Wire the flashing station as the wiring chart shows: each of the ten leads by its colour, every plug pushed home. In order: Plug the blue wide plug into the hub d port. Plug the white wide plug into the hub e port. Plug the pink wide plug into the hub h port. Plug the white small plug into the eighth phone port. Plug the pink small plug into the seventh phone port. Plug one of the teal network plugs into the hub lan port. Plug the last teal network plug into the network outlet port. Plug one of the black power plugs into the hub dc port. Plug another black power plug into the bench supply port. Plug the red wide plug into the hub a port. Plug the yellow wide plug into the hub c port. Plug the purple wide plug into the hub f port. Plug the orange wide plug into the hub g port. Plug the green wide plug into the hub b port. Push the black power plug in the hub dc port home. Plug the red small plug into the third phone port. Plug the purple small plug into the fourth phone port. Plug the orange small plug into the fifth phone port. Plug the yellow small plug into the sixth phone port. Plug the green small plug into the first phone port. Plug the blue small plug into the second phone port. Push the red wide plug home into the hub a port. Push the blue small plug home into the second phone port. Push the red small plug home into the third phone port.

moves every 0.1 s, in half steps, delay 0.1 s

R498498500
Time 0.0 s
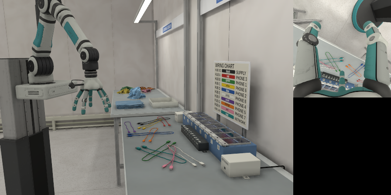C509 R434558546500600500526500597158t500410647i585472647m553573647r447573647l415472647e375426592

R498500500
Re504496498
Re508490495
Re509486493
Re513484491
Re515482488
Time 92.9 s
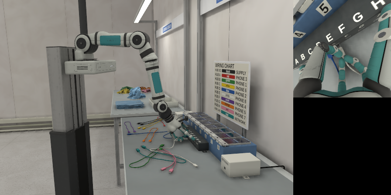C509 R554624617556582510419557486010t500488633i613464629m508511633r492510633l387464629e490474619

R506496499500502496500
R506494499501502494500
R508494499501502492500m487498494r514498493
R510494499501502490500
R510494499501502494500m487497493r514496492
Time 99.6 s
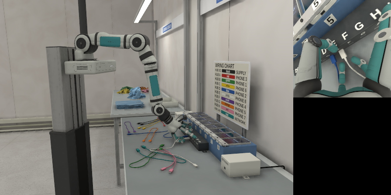C509 R558622617569572509428569490047t500469632i613464629m520525633r482525633l387464629e490478619

R498496498
R498494498t500503500
R496490498t500502500m497497500
R496480498t500502499m499499499
R494474499t500504498i498501502m498498498r502498498l501500501
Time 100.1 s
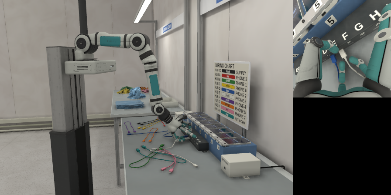C509 R558620617568572509428569490038t500472633i613464629m516522633r485521633l387464629e490477619

R486472499t500501500i500500501m499499500r500499500l500499500
R478470496t500502499i498500502m498498499r501498499l501500501
R471472495t500504498i494502505m497496498r502496498l504501503
R469476495t500500501i500499500m500499500r500500501l500500499
R480486496i503499497r499501501
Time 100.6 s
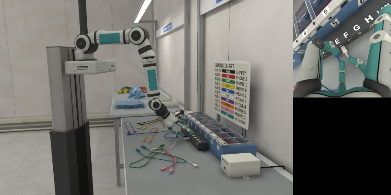C509 R553613616568572509428569491030t500477631i608465633m514519631r487518631l390464632e490469618

Rt500498502i503499498l497499497
Ri504499496
R498498500i502499498
R498500500t500502500m499499500r501499500
R510512501500498502500t500502499r501499499l501500501
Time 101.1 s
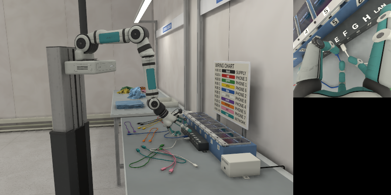C509 R551612616568572509428569491033t500475633i612463629m515519632r485520633l387463629e489467617

R522526502t500501500m499500500r501499500l500500501
R522530502500500504500t500502499m499499499r501499499
R518528502t500504498i497501503m498497498r502497498l504501503
R512524501t500500501i500501500m500500501r500500501l500501500
R502522500t500499501l499500499
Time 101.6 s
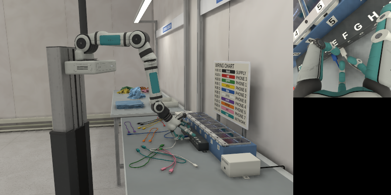C509 R557619617567574510427567490027t500479631i612463630m513518631r487518631l389464631e490473618

R500512500i502500498r499501501
Ri503499497
hold
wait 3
R500496498
hold
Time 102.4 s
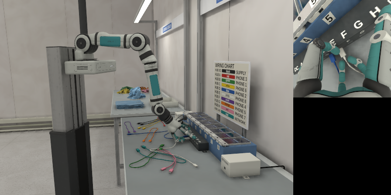C509 R557622617567574510427567490030t500477633i611464631m514519633r486518632l387464629e490477619

hold
R498498498
hold
Rt500502500i502499498m499498500r501499500
Rt500505500m497496500r503496500
hold
Rt500505500m496496499r503496500
Rt500505500m496496499r503496500
